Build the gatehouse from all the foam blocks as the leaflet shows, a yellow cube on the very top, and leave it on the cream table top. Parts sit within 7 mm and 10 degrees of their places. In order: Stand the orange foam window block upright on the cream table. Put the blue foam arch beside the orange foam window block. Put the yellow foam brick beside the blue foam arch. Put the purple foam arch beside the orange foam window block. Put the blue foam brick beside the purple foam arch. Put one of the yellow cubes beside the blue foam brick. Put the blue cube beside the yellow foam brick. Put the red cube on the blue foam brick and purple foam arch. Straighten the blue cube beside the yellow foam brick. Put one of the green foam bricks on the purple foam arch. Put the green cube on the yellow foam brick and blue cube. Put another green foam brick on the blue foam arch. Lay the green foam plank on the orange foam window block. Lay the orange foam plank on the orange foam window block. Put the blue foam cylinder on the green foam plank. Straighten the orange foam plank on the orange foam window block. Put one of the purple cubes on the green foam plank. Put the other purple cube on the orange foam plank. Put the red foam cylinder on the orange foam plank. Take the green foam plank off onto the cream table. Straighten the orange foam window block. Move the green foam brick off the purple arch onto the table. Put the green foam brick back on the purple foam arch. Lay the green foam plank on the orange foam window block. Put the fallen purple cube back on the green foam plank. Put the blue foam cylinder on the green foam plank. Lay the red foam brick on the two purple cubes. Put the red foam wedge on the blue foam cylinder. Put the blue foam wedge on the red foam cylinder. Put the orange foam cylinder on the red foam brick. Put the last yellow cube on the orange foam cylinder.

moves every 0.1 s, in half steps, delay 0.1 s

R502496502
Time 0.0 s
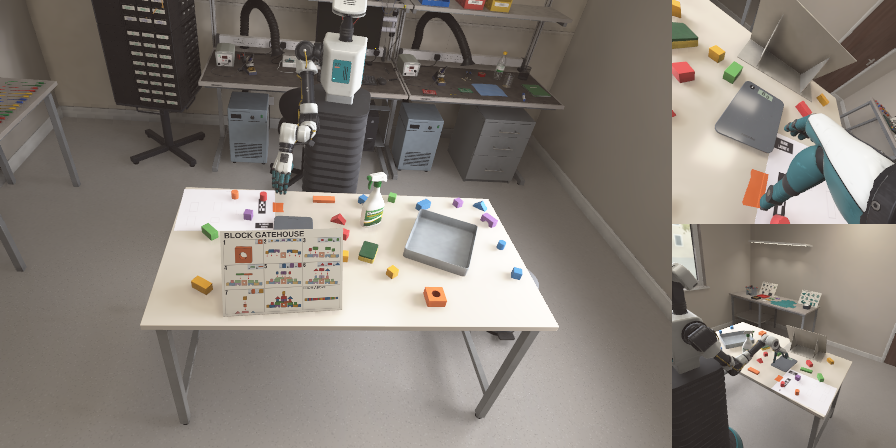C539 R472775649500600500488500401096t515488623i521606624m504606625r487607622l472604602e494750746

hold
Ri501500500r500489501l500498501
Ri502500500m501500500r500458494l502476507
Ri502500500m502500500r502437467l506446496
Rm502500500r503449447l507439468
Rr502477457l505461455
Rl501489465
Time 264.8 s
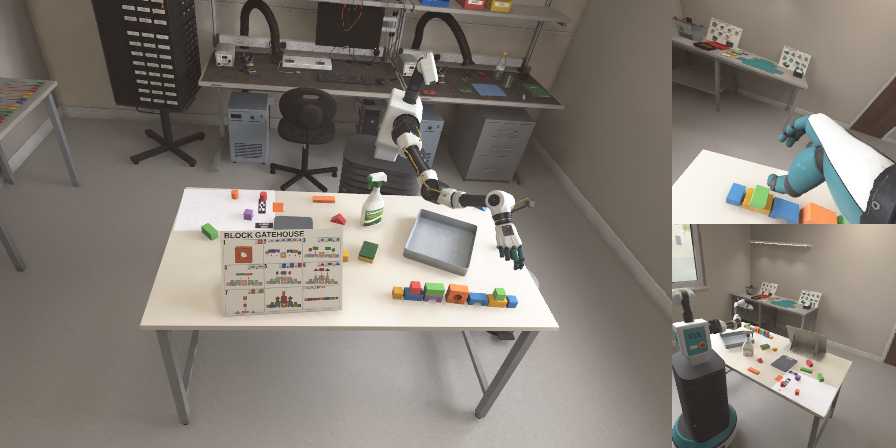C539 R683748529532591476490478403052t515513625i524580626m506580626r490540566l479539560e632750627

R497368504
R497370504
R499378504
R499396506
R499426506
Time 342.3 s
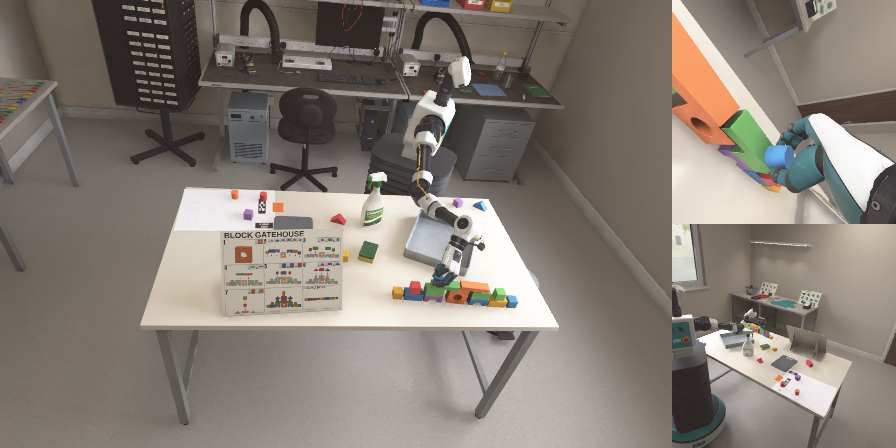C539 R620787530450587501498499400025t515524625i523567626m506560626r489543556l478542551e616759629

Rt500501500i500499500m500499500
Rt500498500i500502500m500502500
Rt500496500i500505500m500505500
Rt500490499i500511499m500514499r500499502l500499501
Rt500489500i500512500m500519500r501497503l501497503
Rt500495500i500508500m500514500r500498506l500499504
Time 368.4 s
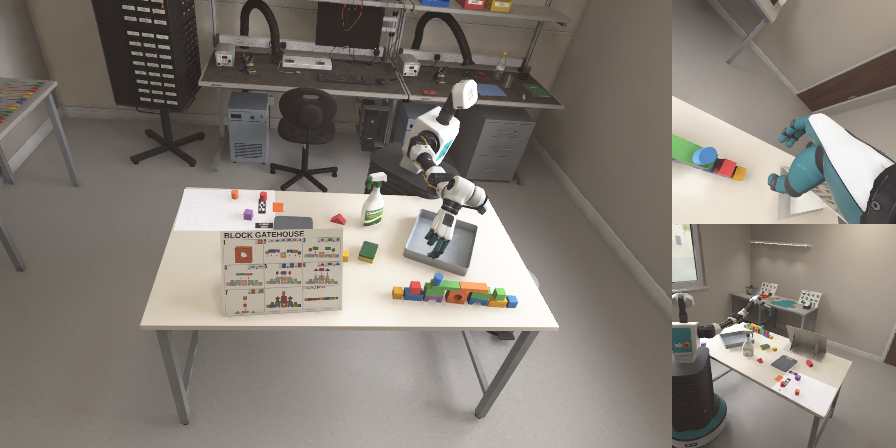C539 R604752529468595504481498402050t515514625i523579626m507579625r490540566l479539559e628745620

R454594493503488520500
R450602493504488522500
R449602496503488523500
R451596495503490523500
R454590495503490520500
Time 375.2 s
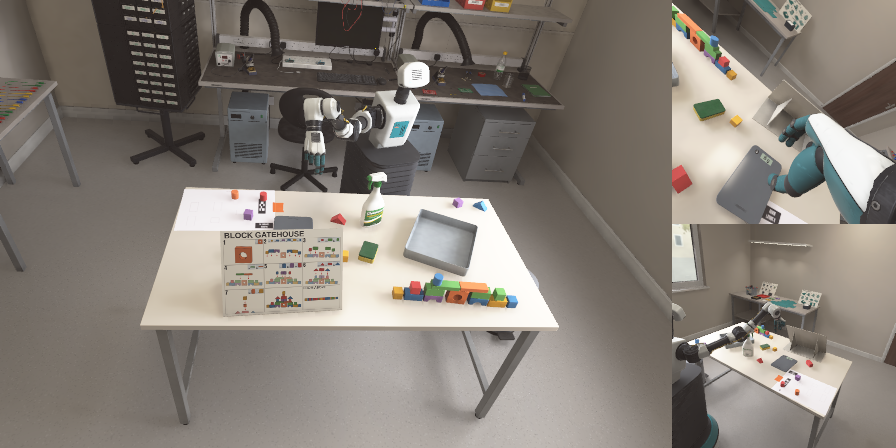C539 R484731618500600500507500400051t515514625i524580626m507580625r490540566l479539559e527727692

B525451431
B522457439
B518464449
R511494507 B512475465
B506488483
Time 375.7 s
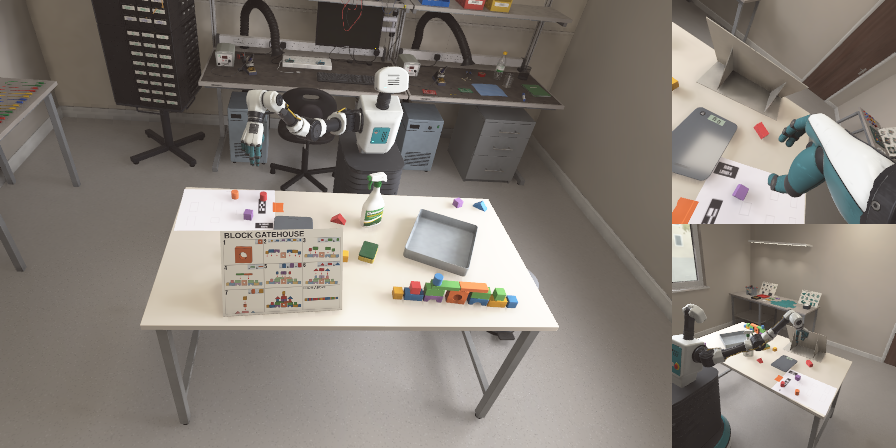C539 R438731627500600500489500401051t515514625i524580626m507580625r490540566l479539559e490728692

hold
hold
hold
hold
hold
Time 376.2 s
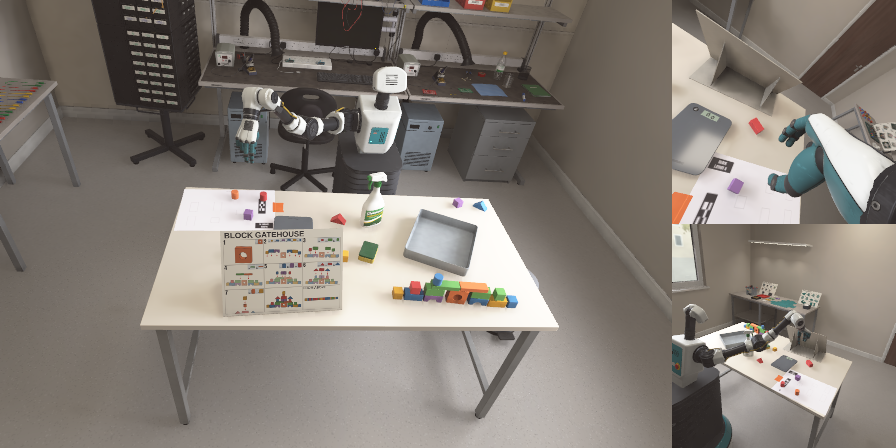C539 R439731628500600500489500401051t515514625i524580626m507580625r490540566l479539559e489727692

hold
hold
hold
hold
hold
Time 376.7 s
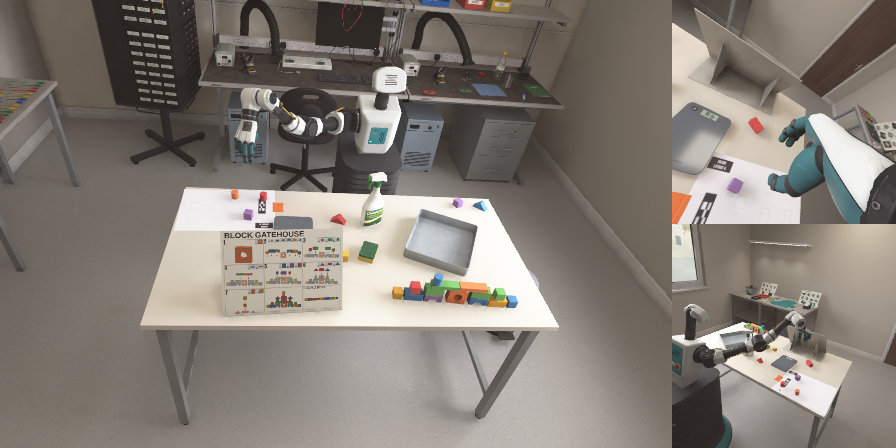C539 R438731627500600500489500401051t515514625i524580626m507580625r490540566l479539559e489727692

hold
R503500505
Re495502503
R504500503e493504505
Re490500508
Re490502510
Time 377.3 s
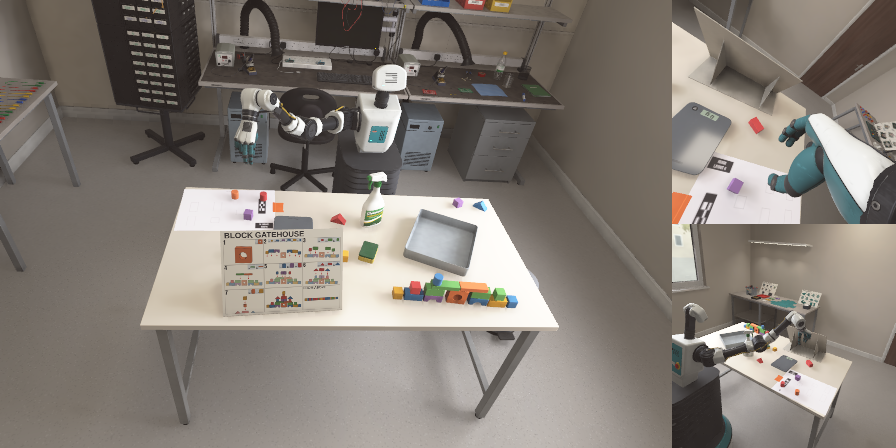C539 R438731627500600500489500401051t515514625i524580626m507580625r490540566l479539559e488728693

R503500505e490500512
Re489498514
R504498503e489494514
R504496503e492492513
R503496505e494494511
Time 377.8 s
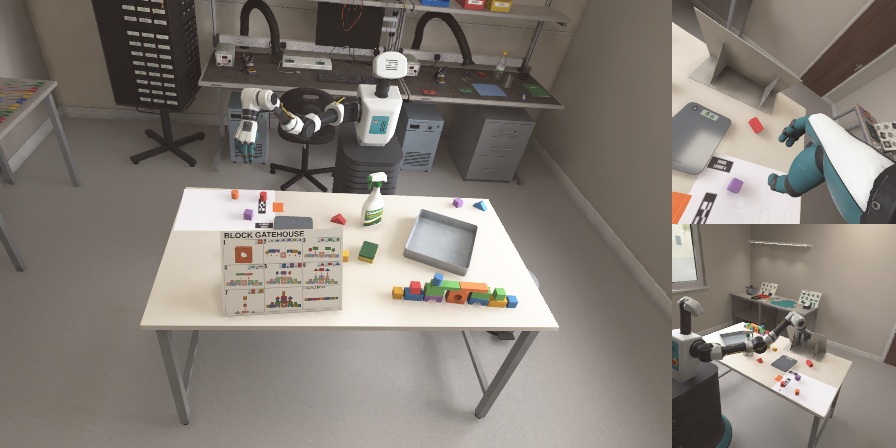C539 R438731627500600500489500401051t515514625i524580626m507580625r490540566l479539559e486728696

hold
hold
hold
hold
hold
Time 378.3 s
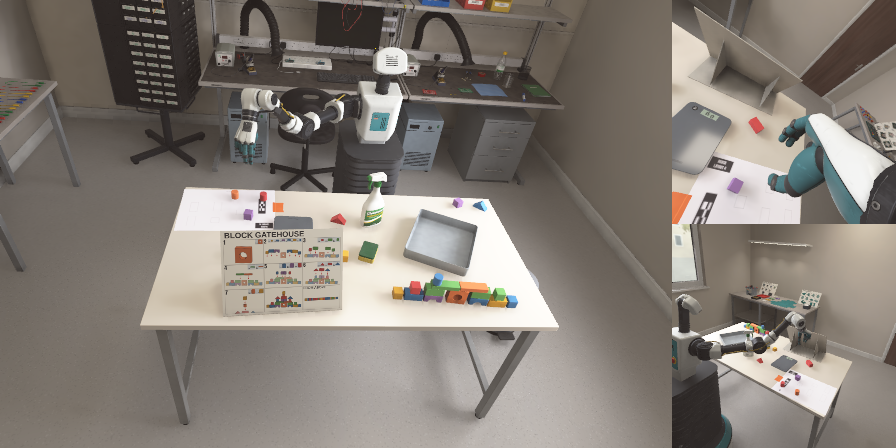C539 R438731627500600500489500401051t515514625i524580626m507580625r490540566l479539559e485728697

R501520506
R498550510
R494584511500502500500
R494598513
R493608515500502500500
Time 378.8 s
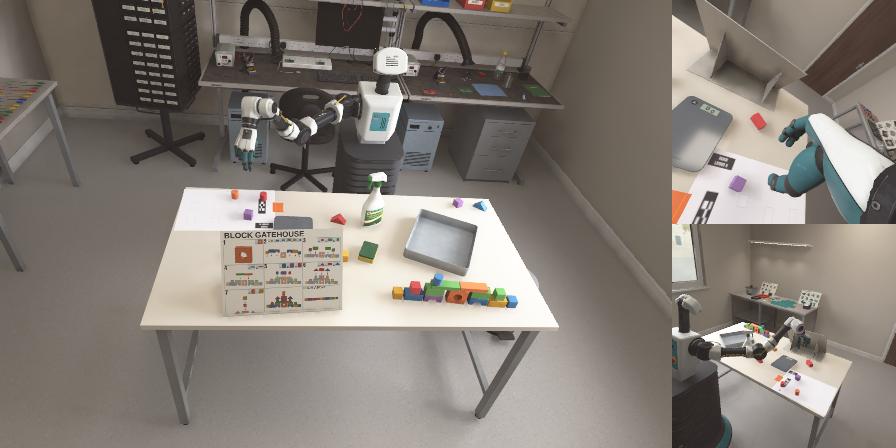C539 R437745629500600500488500401051t515514625i524580626m507580625r490540566l479539559e479743702

R493608515500502500500
R493610515
R493610515498502498500
R493612515498504498500
R493608515
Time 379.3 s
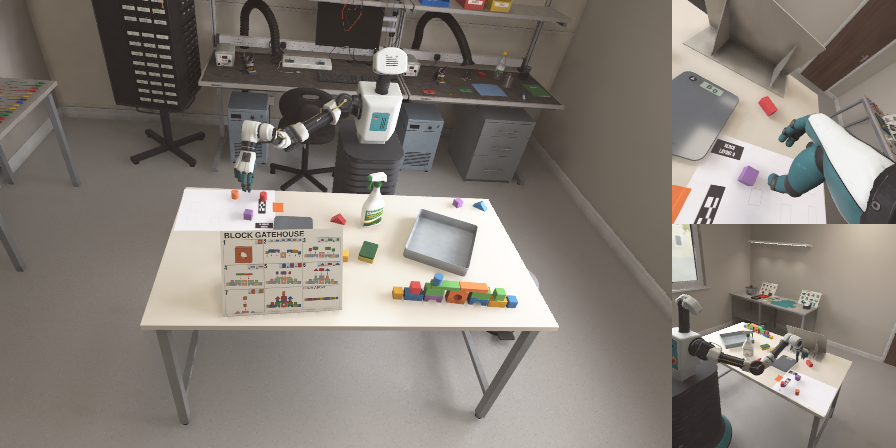C539 R435772632500600500486500401051t515514625i524580626m507580625r490540566l479539559e469759720

R494604513
R494594511500502500500
R494578511
R496558510
R499530508
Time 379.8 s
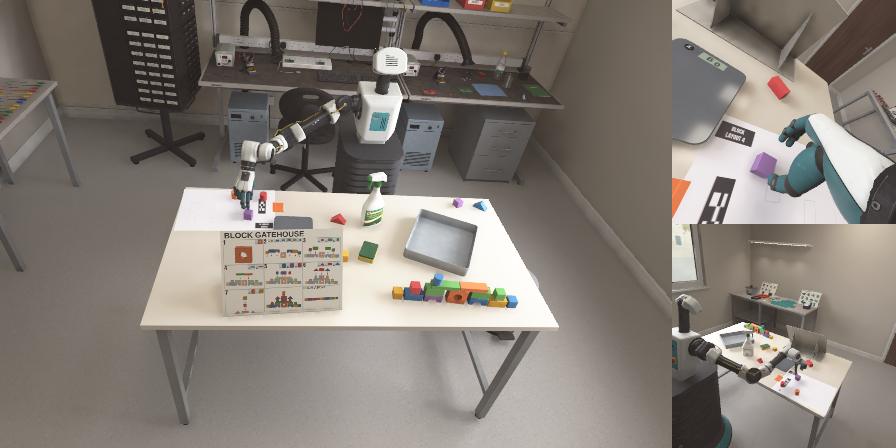C539 R433794634500600500485500401051t515514625i524580626m507580625r490540566l479539559e467765729

hold
hold
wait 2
R502496502
R502500502
R500520502500498502500
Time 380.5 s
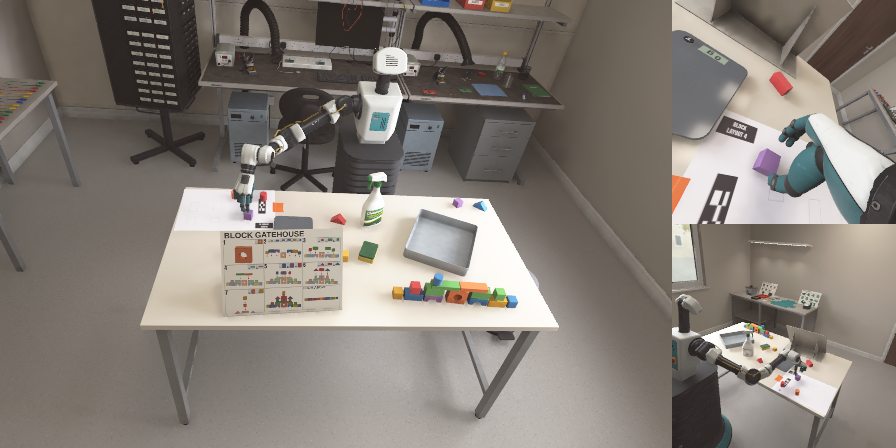C539 R433796634500600500485500401051t515514625i524580626m507580625r490540566l479539559e467766730

R498540502500494502500
R498552502
R500548502
R502538502
R504526503
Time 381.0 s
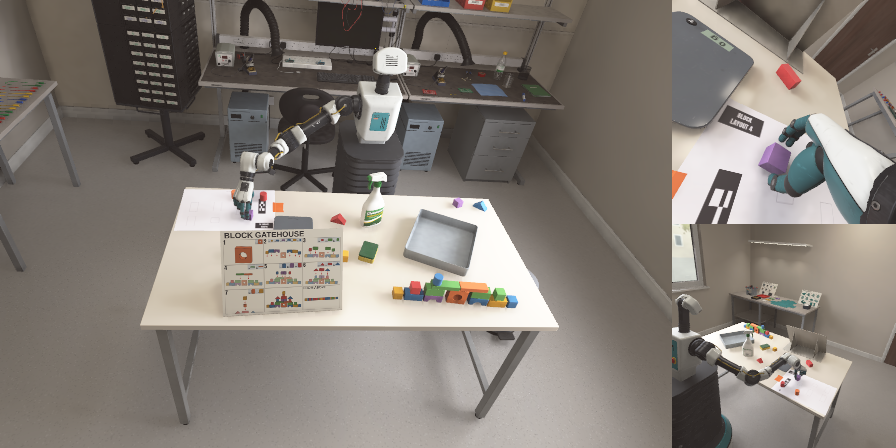C539 R432807634500600500487500401051t515514625i524580626m507580625r490540566l479539559e469770730

R504514503
hold
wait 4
R502494502
R500494502
hold
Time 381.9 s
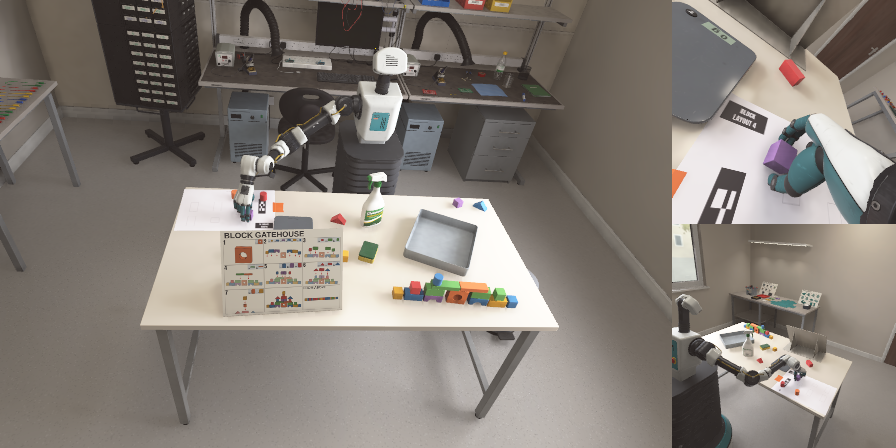C539 R432809634500600500487500401051t515514625i524580626m507580625r490540566l479539559e469771730

R502494502
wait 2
Rt500505500i500495500m500495500
hold
Rt500505500i500495500m500495500
Rt500504500i500494500m500495500
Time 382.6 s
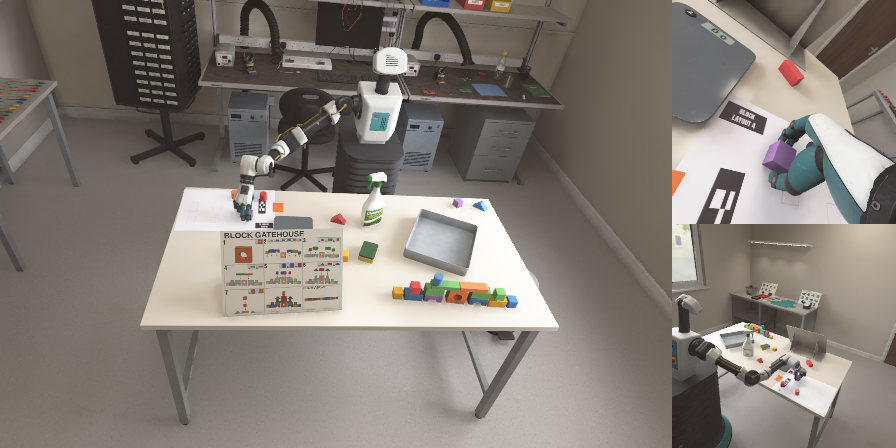C539 R432809634500600500487500401042t515519625i523575626m507575625r490540566l479539559e470770729

Rt500504500i500494500m500495500
Rt500504500i500494500m500495500
Rt500505500i500494500m500495500
Rt500501500i500498500m500495500
Rt500503499i500498499m500499499
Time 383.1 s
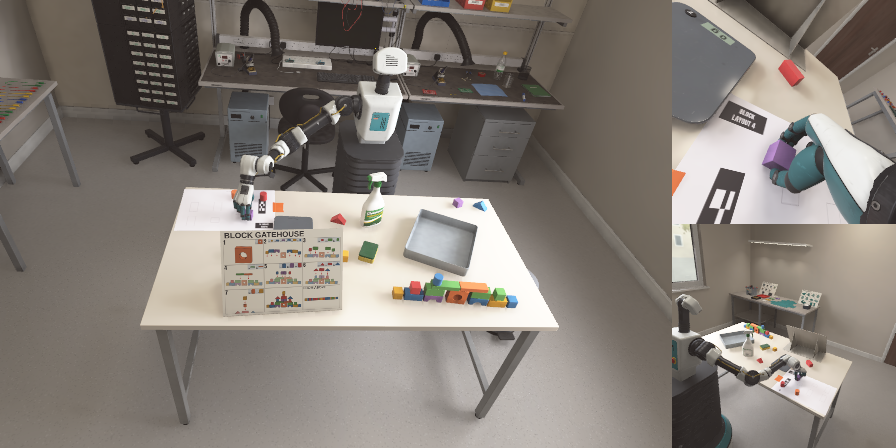C539 R432809634500600500487500401033t515521625i524568626m507569626r490540566l479539559e470770729

Rt501508498i500496499m500498499r500500499l500500499
Rt501513497i499494498m499497498r500500497l500500497
Rt501513497m499495498
R502486502i499493498r500500497
R502470502r500500497l501501498
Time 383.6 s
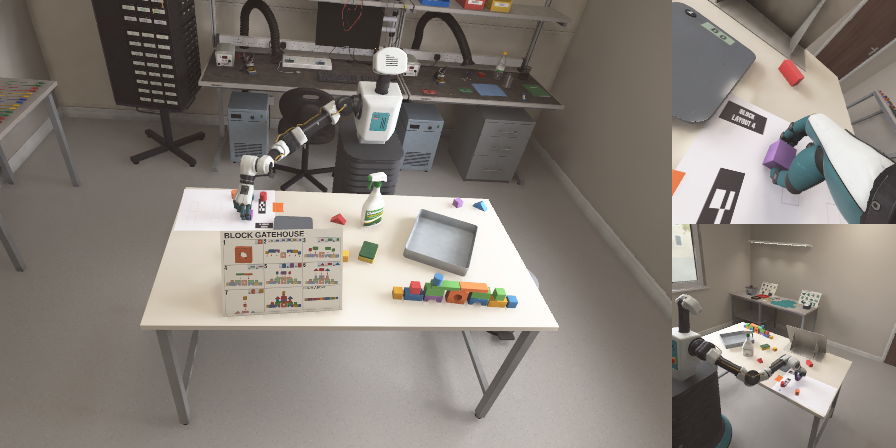C539 R432808634500600500487500401031t515523624i524568625m506569625r490540562l479540556e469770729

R502446502m500495499l501501498
R504424503r500500497l501501498
R503400505l500500498
R503382505r500501497l500500498
R503372505
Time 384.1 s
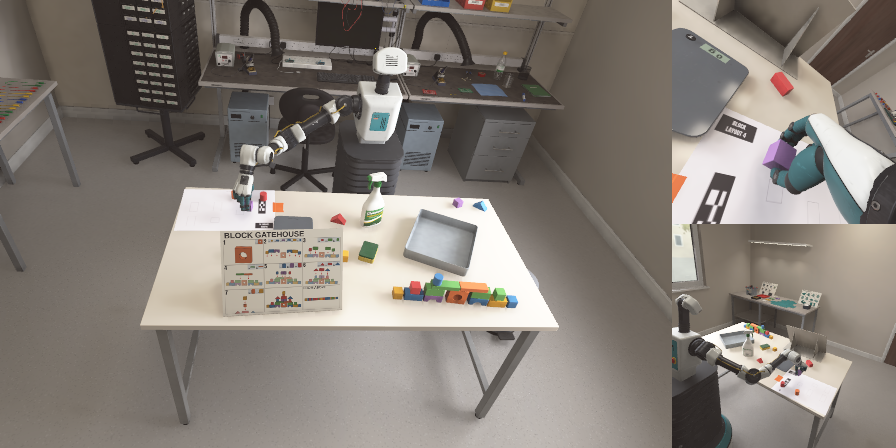C539 R432788634499600500487500401031t515523624i524568625m506569625r490541558l479540553e467764728

R503368505500502500500r500501498l500501498
R506370503
R506368503
R506370503500502500500t501512498r499501499
R503370505
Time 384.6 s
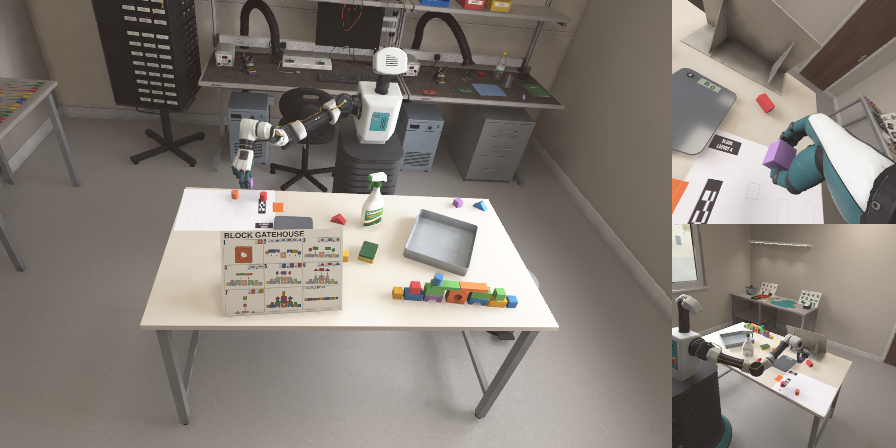C539 R433757634500600500486500401031t515523624i524568625m506569625r490542556l478541551e470754716

R505372505500502500500
R505370505
R505378505
R505392505
R505424505
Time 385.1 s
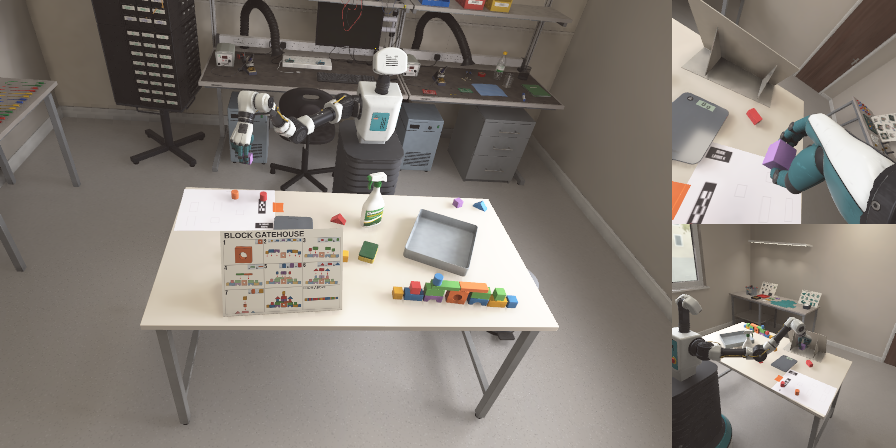C539 R433732634500600500485500401031t515523624i524568625m506569625r490542556l478541551e480733701

R503458505
hold
hold
hold
hold
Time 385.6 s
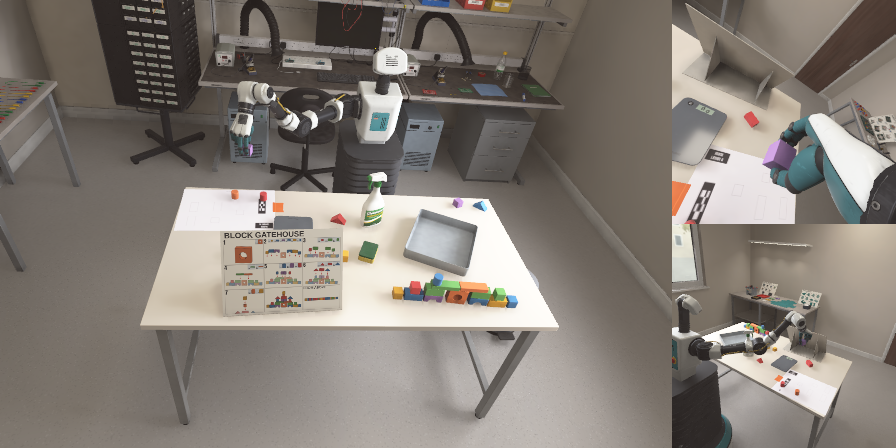C539 R433727634500600500485500401031t515523624i524568625m506569625r490542556l478541551e482727699

hold
hold
R504498503
hold
R503498505
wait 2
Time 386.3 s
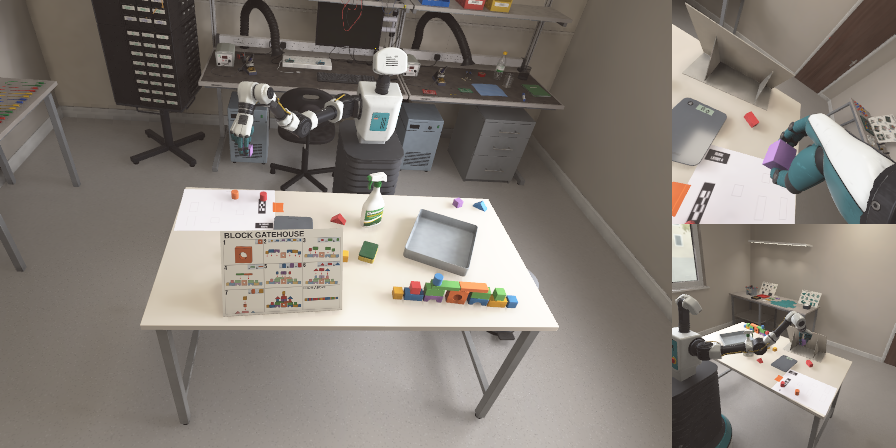C539 R433728634500600500485500401031t515523624i524568625m506569625r490542556l478541551e482728699

hold
B503503506
B509508517
R508496499500502500500 B515514530
B521519542
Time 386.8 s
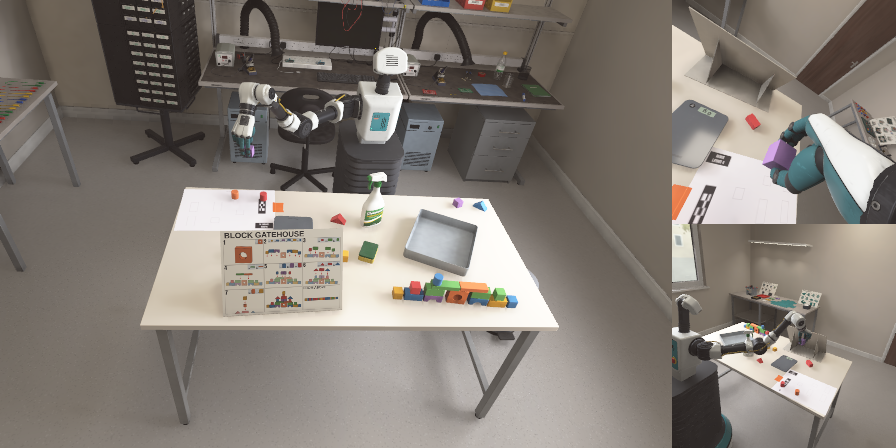C539 R442728626500600499489499401031t515523624i524568625m506569625r490542556l478541551e489728692

B526525553
B530529562
B533533570
B536536576
B538538580
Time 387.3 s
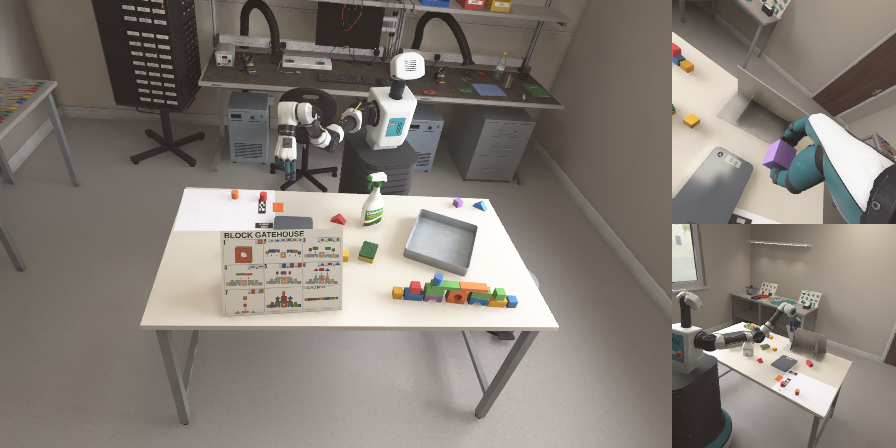C539 R500728585500600500512500401031t515523624i524568625m506569625r490542556l478541551e529728661

B538538580
B538538579
B537537578
B534534572
B531531565
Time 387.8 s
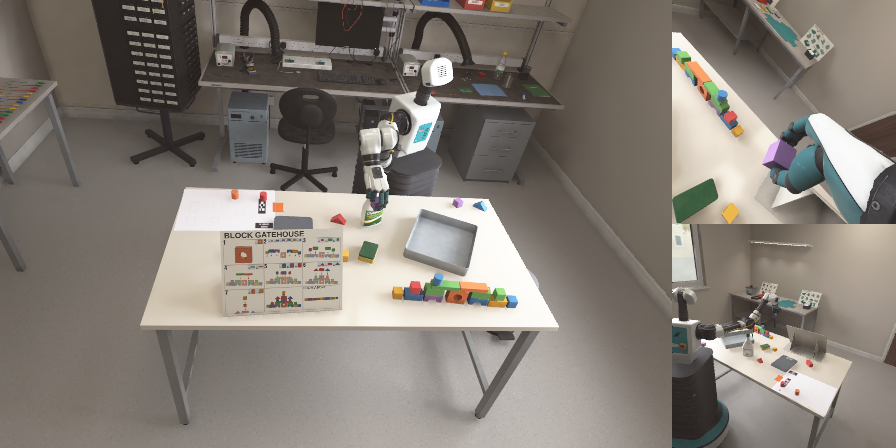C539 R580728555500600500539500408031t515523624i524568625m506569625r490542556l478541551e586728636

B527526556
B522521545
B517516534
B511510522
B504504510
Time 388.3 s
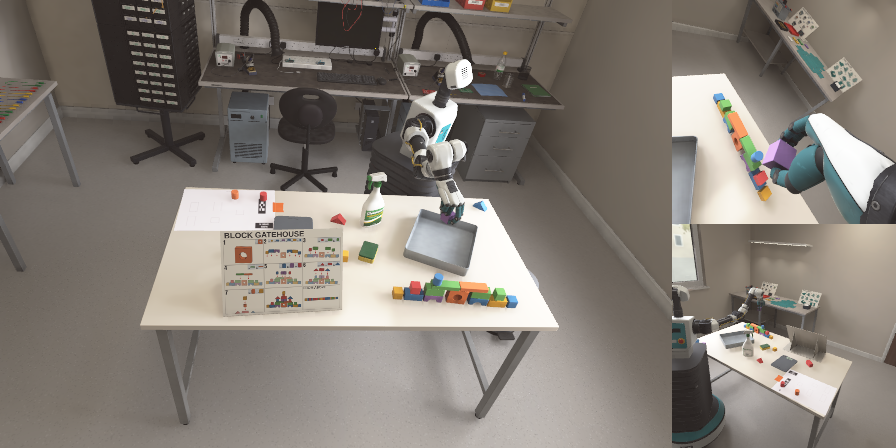C539 R626728549500600500552500415031t515523624i524568625m506569625r490542556l478541551e619728630

hold
hold
hold
hold
hold
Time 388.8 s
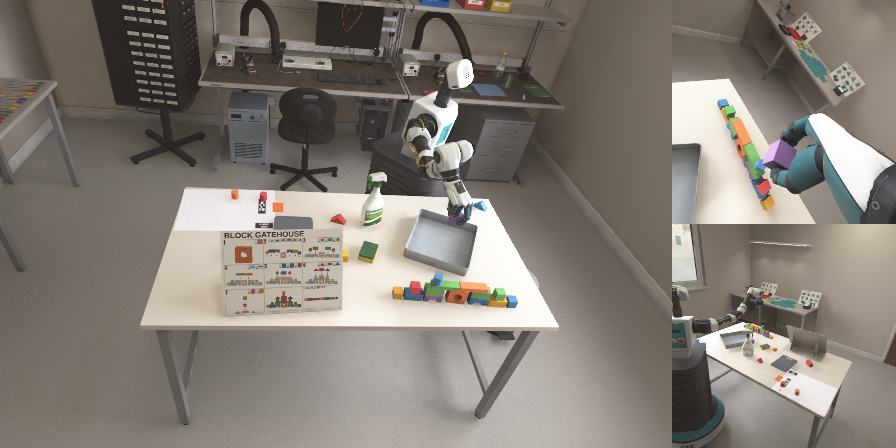C539 R626728549500600500553500415031t515523624i524568625m506569625r490542556l478541551e620728630

hold
hold
hold
R506522495500508500500
R514550486500518500500
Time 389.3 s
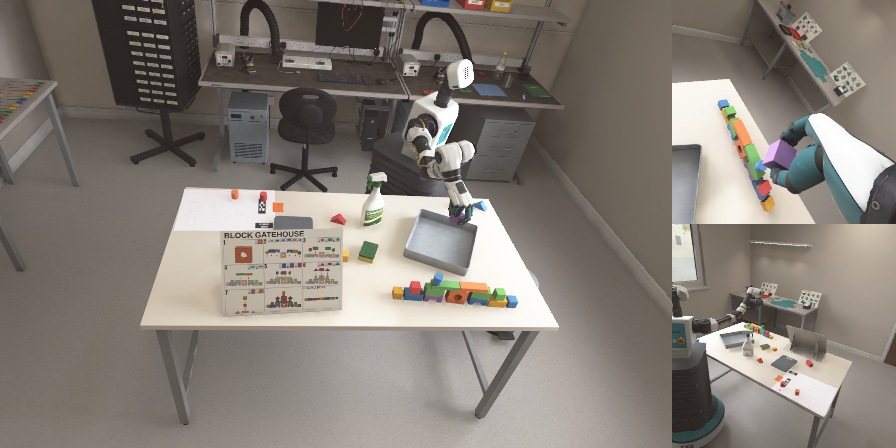C539 R626729548500600500552500414031t515523624i524568625m506569625r490542556l478541551e620729630

R521582475500528500500
R523596468500532500500
R523604465500536500500
R526606466500536500500i499493499m500494498r500501499
R526608466499538498500
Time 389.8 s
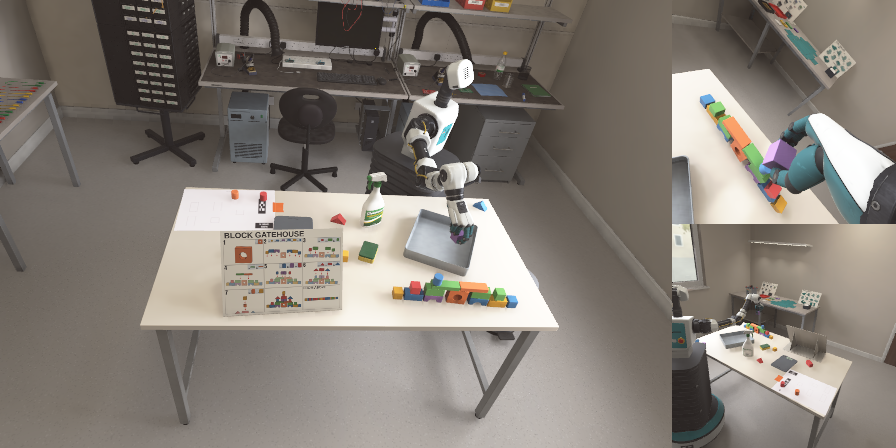C539 R632752540500600500528500404031t515523624i524568625m506569625r490542556l478541551e621745631

R526606466499536498500
R525604467498536501500
R521594469498532501500
R519576476498528501500
R513556484498520501500
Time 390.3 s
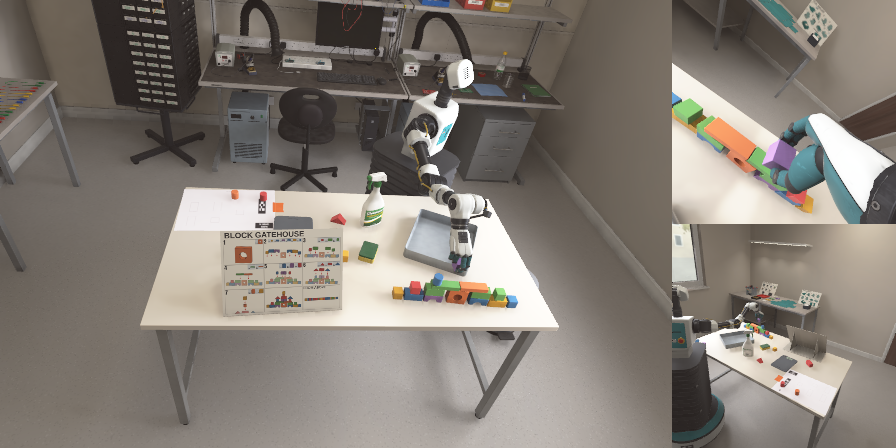C539 R637776532500600500500500400031t515523624i524568626m506569625r490543556l478541551e629751633

R508528494498512501500
R503508500
hold
hold
hold
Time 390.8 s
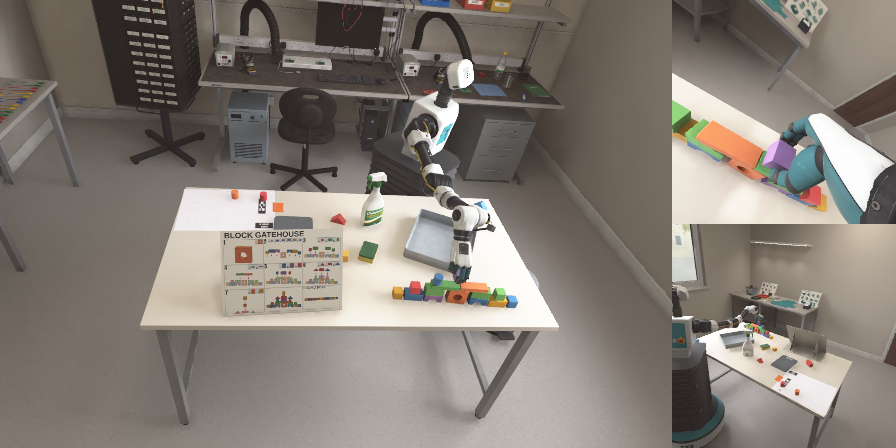C539 R638780530500600500495500400031t515523624i524568626m506569625r490543556l478541551e631750633

R495510504499500498500
R491522502
R491528502499502498500
R494522502
R497516505
R499510506
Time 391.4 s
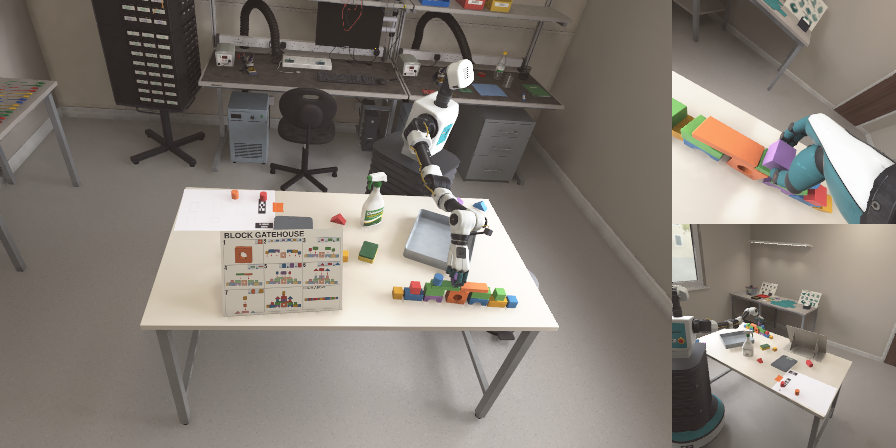C539 R637786530501600499494499400031t515523624i524568626m506569625r490543556l478541551e630753633

R499502506
R499498506
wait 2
Rt501509499i499495499m500496499
Rt500503500i500498500m500499500
Rt500499500i500501500m500501500
Rt500497500i500503500m500503500
Rt500495500i500505500m500505500
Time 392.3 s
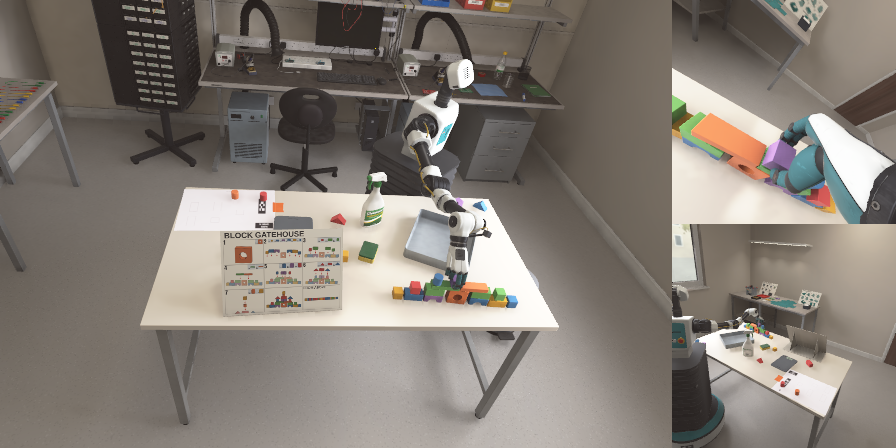C539 R637787530501600499494499400033t514521625i524569626m506570625r490543556l478541551e630753633

Rt500490500i500512500m500510500r500500503l500499502
R499496506500500500500t501494500i500509500m500508500r500499503l500498505
Rr500498507l500499504
Rr500499504
Rr500500504l501500502
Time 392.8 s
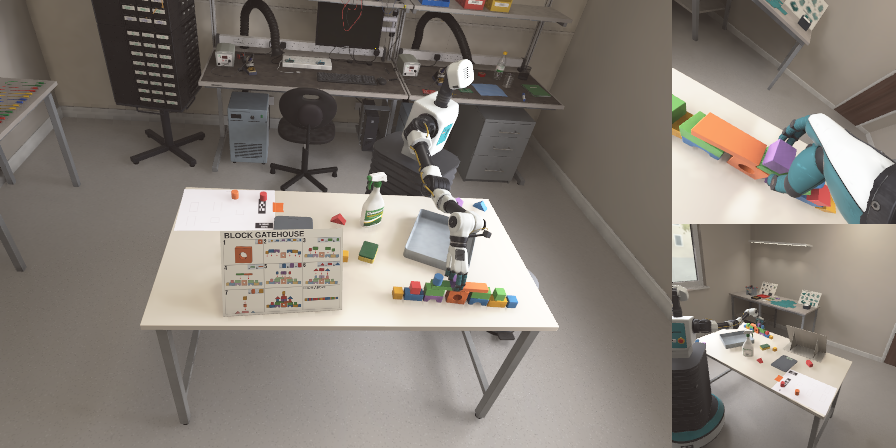C539 R637787530501600500494500400051t515514625i524580626m507580625r490541561l478540555e630753633

R499492506r500500502
R499480506r500500502l500500502
R499466506r500500502l500500502
R503448510500498497500r500500502
R508438519
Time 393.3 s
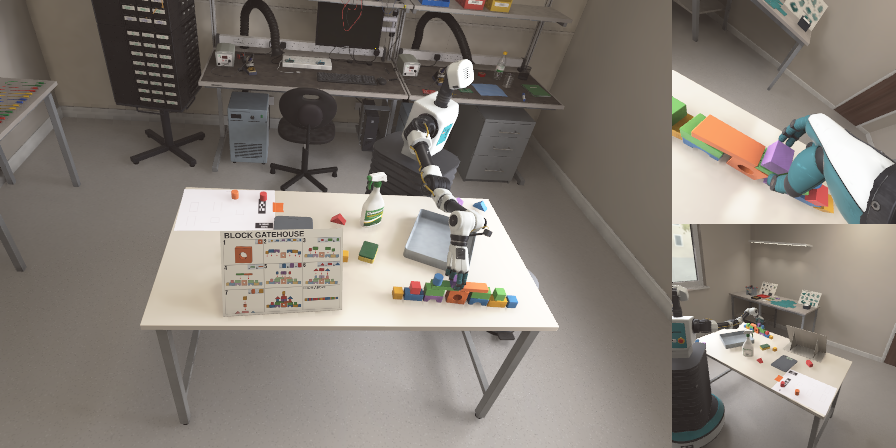C539 R637784530501600500494500400052t515513625i524580626m507580625r490541565l478540558e630751633

R516444539501494492500r500499501
R527458555501492489500l501499501
R533472569501490486500
R543474581502490483500
R544478585502488483500
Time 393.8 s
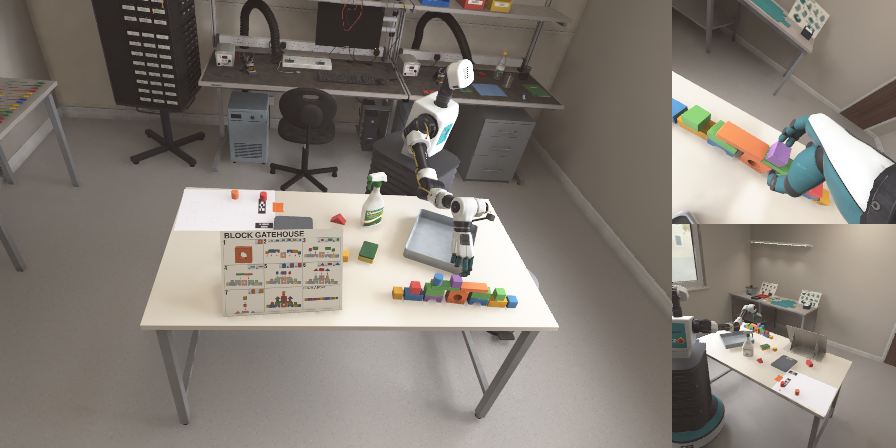C539 R643774540508600500500500400052t515514625i524580626m507580625r490540566l479539560e622762636

R543482578503488485500
R533486559504492489500
R518490534
hold
R501498504502498499500
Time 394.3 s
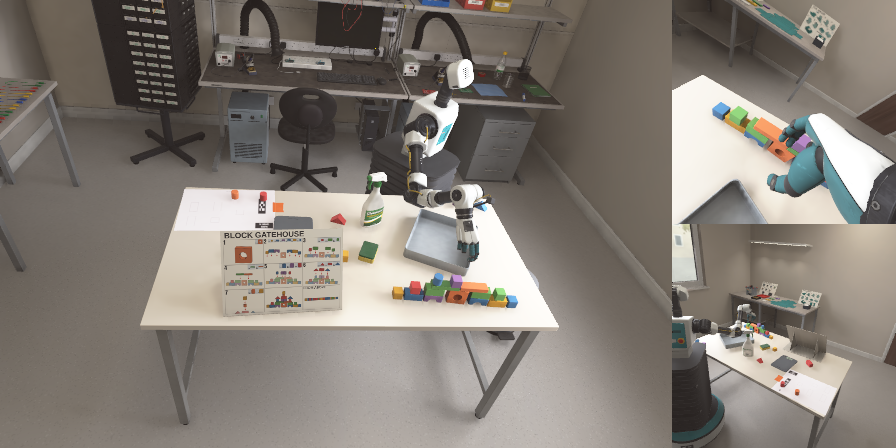C539 R651771553517599502506501400052t515514625i524580626m507580625r490540566l479539560e615769638

hold
R500496503
hold
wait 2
R498494501
hold
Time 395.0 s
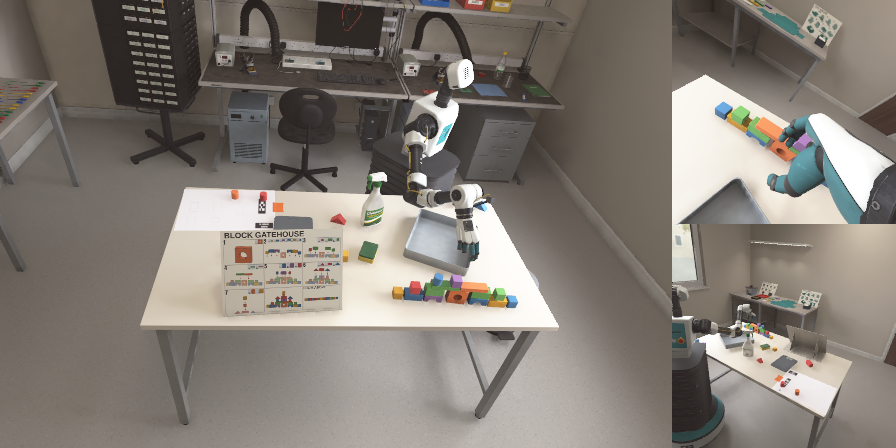C539 R651771553517598502507501400052t515514625i524580626m506580625r490540566l479539560e615768638

hold
hold
B499501501
B494504503
R501496504 B486510506
B477516511
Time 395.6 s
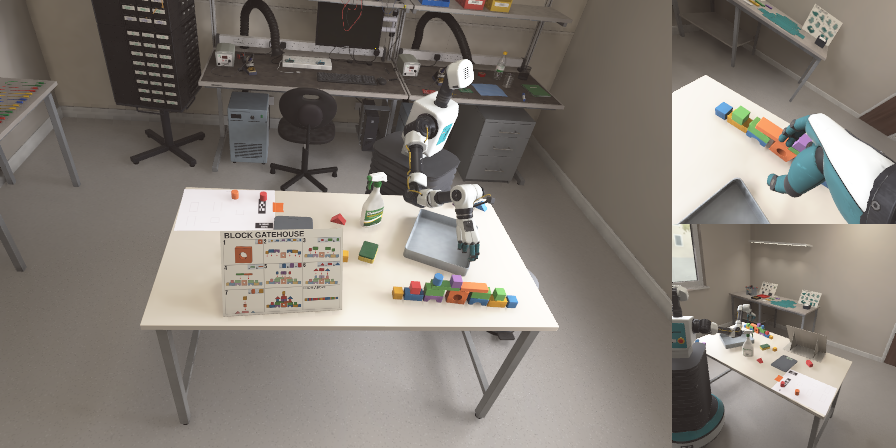C539 R652772555517598503508502400052t515514625i524580626m507580625r490540566l479539560e615768641

B469521515
B462526518
B456530520
B450533523
B446536526
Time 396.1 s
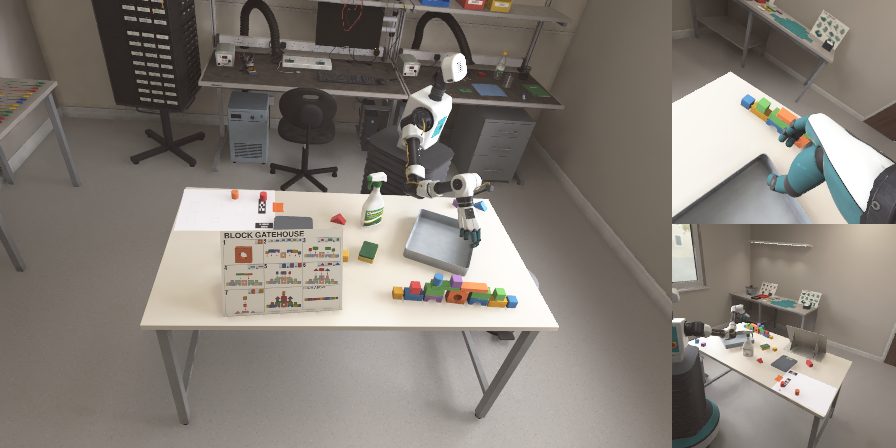C539 R660771581517598504514501401052t515514625i524580626m507580625r490540566l479539560e617768664

B443538527
B441539528
B440540528
B441540528
B443538527
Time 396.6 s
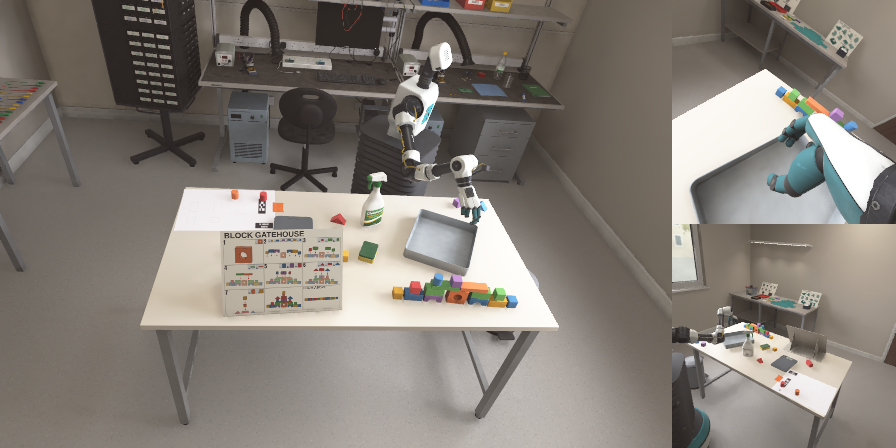C539 R668771620517598505524501403052t515514625i524580626m507580625r490540566l479539560e617768697

B446536525
B450533523
B457529521
B463525518
B471520514
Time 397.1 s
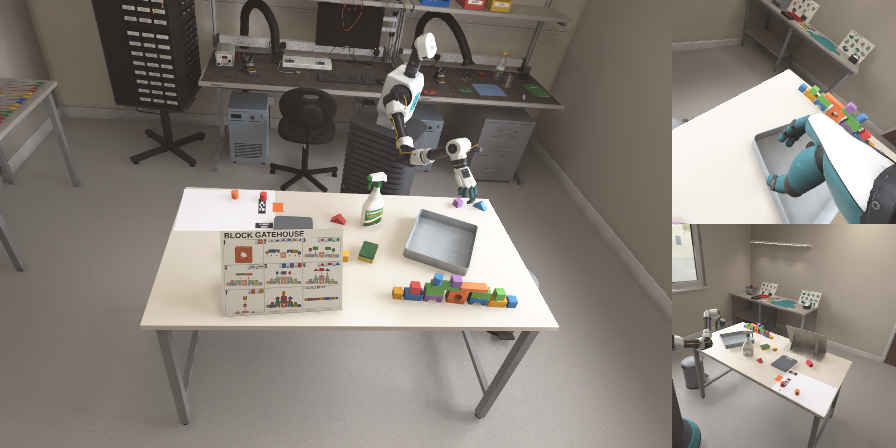C539 R671770649516598506531501405052t515514625i524580626m507580625r490540566l479539560e615768724

B479515510
B488509506
hold
hold
hold
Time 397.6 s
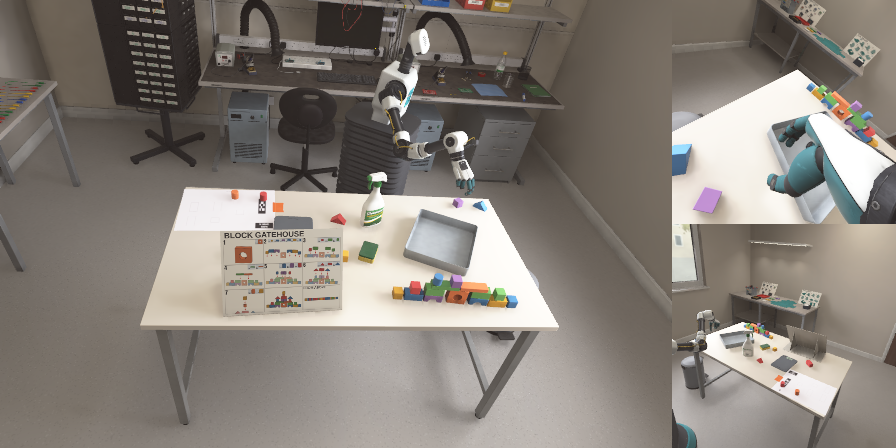C539 R672771659516598507534501406052t515514625i524580626m506580625r490540566l479539560e614768731

hold
hold
hold
hold
hold
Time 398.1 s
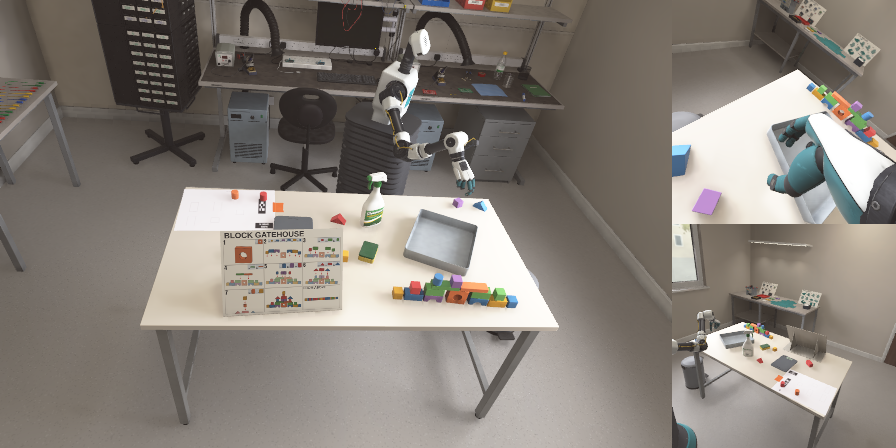C539 R672771659516598507534501406052t515514625i524580626m507580625r490540566l479539560e614768731

R504512518501498497500
R510528537502494495500
R515548555502492490500
R519556564503490488500
R521564569505490487500
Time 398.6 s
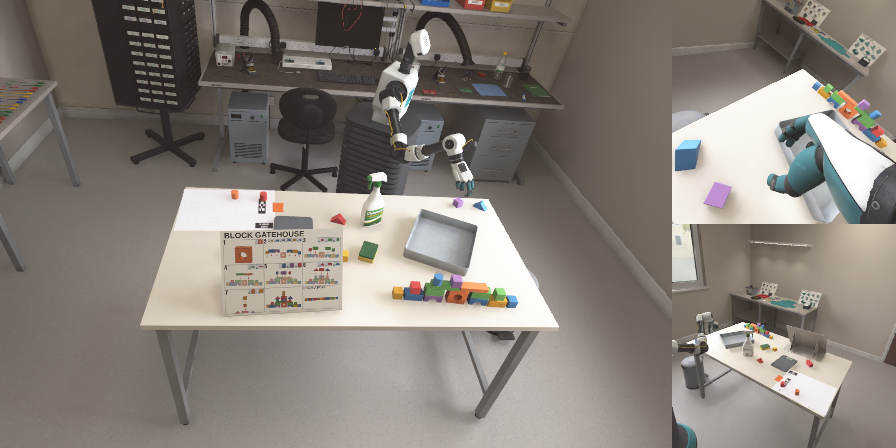C539 R675779667521597509538500407052t515514625i524580626m506580625r490540566l479539560e605775733

R522564571505490487500
R522562567505490487500
R520554561506490489500
R514544548505492491500
R512532538504494494500
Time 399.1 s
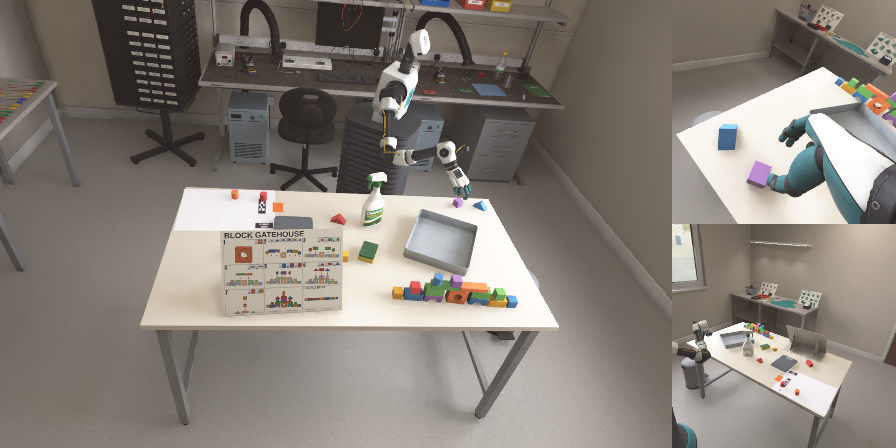C539 R680794682529595515545500411052t515514625i524580626m507580625r490540566l479539560e595783738

R505516522
R502504510501498497500
hold
R499496503
hold
